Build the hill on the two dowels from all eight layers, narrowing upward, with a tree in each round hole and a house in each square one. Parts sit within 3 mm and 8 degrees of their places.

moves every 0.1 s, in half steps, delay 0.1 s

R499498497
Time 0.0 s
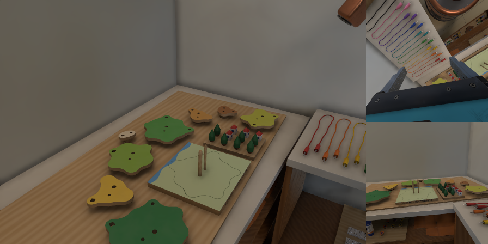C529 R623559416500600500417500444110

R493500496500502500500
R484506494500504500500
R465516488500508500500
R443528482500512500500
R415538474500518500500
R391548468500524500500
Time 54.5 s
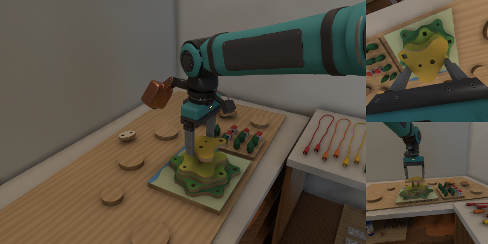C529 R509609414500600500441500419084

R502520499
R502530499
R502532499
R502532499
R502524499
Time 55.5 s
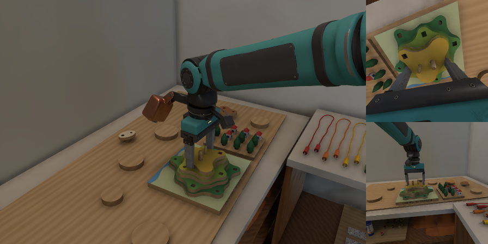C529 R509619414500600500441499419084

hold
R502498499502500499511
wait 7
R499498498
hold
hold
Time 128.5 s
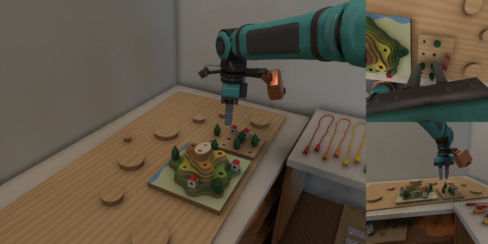C529 R535613455500600500531500595030

R533528563502542499500
R522518541502526499500
R510508520502512499500
R504500507500506500500
R500498500500502500500
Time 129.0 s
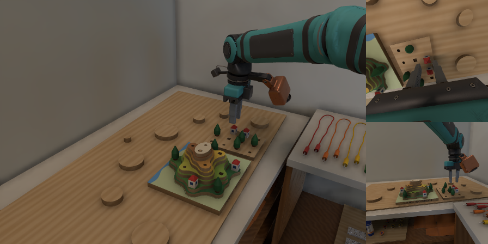C529 R540618465500600500550500587030

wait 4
R498496497
hold
hold
hold
R500506496
R500516496
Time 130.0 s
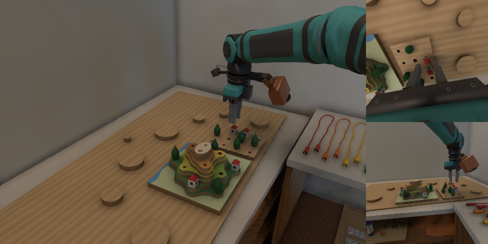C529 R540618465500600500550500587030

R500530496
R501534497
R501532497
R499526498
R499518498
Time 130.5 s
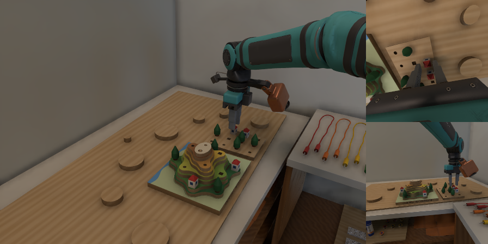C529 R540625465500600500550500587030

R499512498
hold
hold
hold
R499496498500500500496
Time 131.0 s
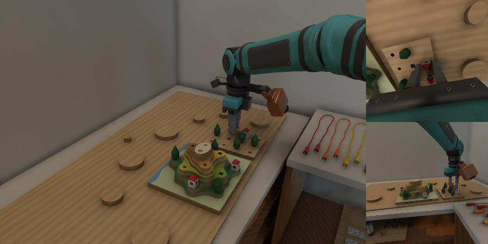C529 R540627465500600500550500587030

hold
R501496497500500500496
hold
R501496497500500500496
R499498498
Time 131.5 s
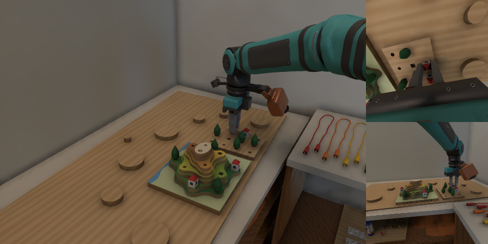C529 R540627464500600500550500587018

R499498498500500500496
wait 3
R499490498
R499480498
R500458496
R498440489
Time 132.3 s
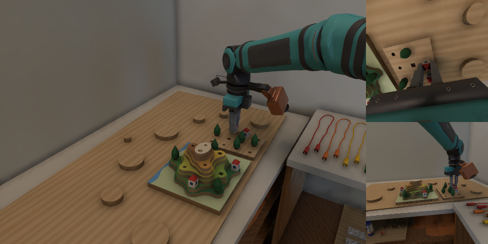C529 R540625465500600500550500587018

R494422473
R486416455
R479420427
R473434402
R466456377
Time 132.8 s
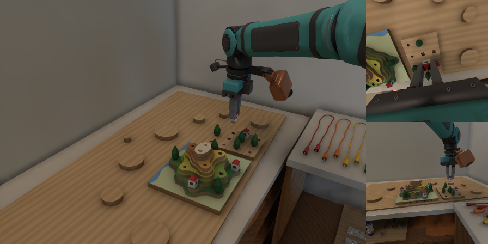C529 R537608454500600500550500586018

R461476361500498500500
R458490351
R458496351
R460506353
R461516359
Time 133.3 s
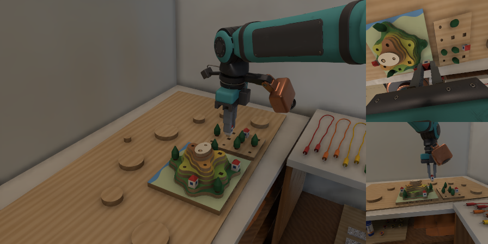C529 R528606423500600501550499587018

R466532376
R472540399
R481540430
R488528454
R494514478
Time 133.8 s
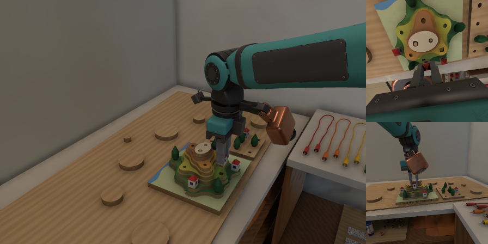C529 R522614402500600500549500587018

R499504489
hold
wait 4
R503498501
hold
hold
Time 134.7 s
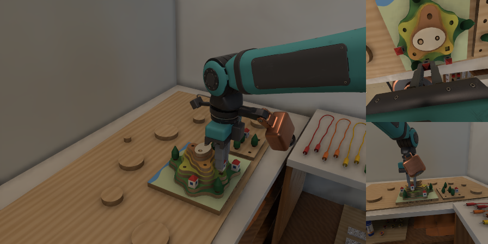C529 R522614401500600500549500587018

hold
R502502499
R502508499
R502512499
R501512497
R501512497
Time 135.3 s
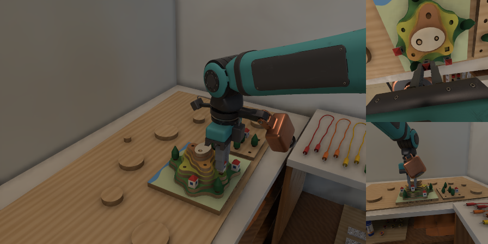C529 R522616401500600500549500587018

R501512497
hold
R502504499
hold
hold
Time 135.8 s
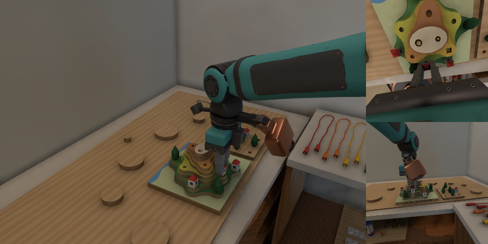C529 R522618401500600500549500587018

hold
R499498498501500502512
hold
hold
R502498499
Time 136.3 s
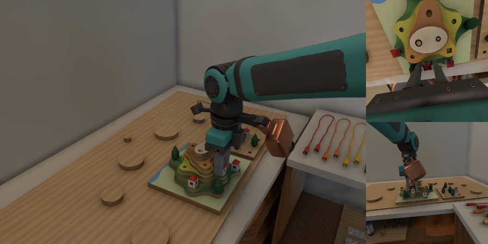C529 R522619401500600500549500587030

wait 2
R502486499
R502474499500498500500
R504456507500494500500
R508450518500486500500
R517460539500470500500
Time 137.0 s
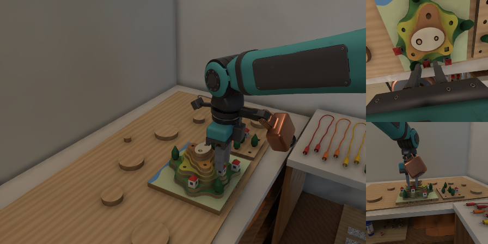C529 R523614402500600500548500588030

R526480561500454500500
R537504588500434500500
R546518611502420499500
R554526624502410499500
R555526624502410500500
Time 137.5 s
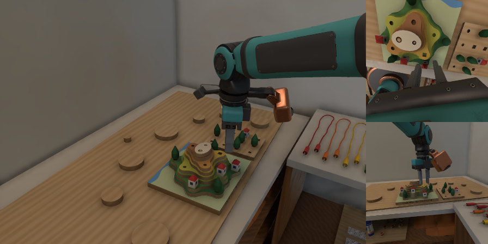C529 R531613422500600500499500600030

R549524612502418500500
R539522593502432498500
R528516564502452499500
R519510540503470499500
R509502518502486501500
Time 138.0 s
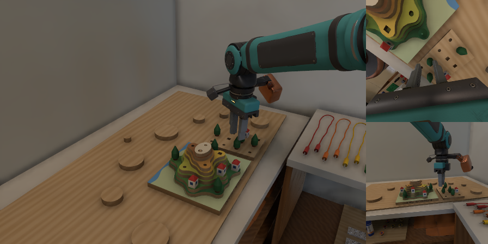C529 R539618441500600500453500588030

R503498506
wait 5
R499498497
hold
hold
R499506497
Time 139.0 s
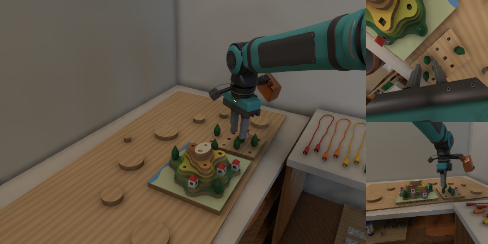C529 R539618442500600500451500587030

R499516497
R499528497
R498534499
R499532497
R499526497
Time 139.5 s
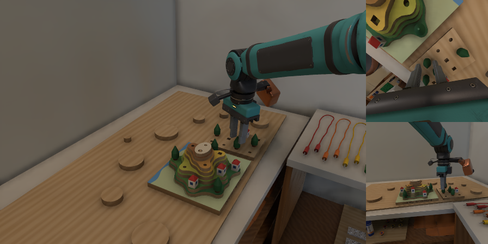C529 R539624442500600500451500587030

R499518497
R501510498
R501506498
R501500498
hold
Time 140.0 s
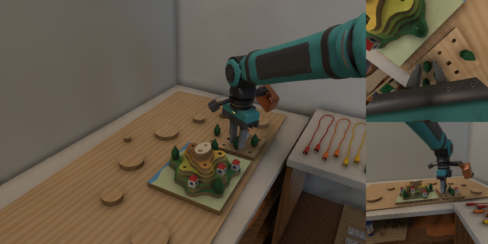C529 R539627442500600500451500587030

R498496499500498500496
hold
R499498497500500500496
R501498498
R501498498501500498496
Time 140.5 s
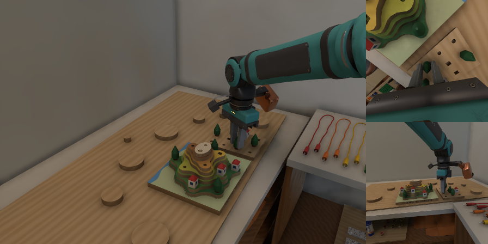C529 R539627442500600500450500587022

hold
R499498497500500500496
hold
hold
hold
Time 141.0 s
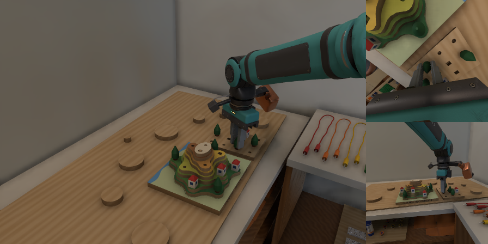C529 R539627442500600500450500587020

R501490498
R499480497
R499460497
R494442494
R484420484
R468406471
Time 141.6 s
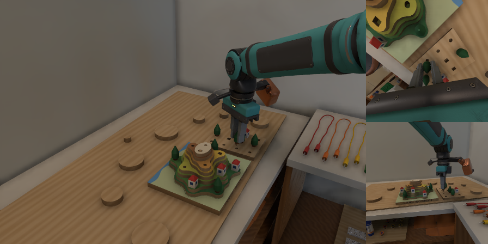C529 R538619441500600500450500587020

R450400451
R430410433
R411430417
R398448405
R392470399
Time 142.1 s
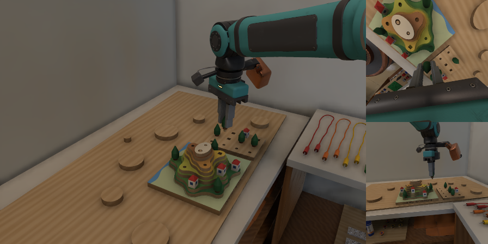C529 R523601427500600500450500587020

R393486397
R401500407
R414510421
R435522440
R454538455
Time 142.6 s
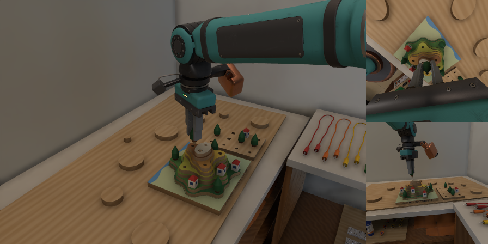C529 R503600409500600500450500587020

R475550474
R489552487
R498542496
R501528498
R503514499
